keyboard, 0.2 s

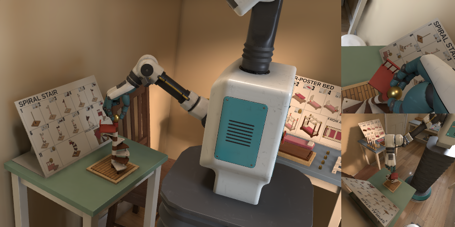R -134 637 1307, 0 100 0, -98 0 -21, 18, tips 15 30 124, 24 62 126, 7 64 125, -10 43 57, -22 41 52. Base. Camera 872, 4 42 91, 99 -10 0

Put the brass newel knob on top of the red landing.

> e21 x15 thumb 0 0 -1 index 0 -1 0
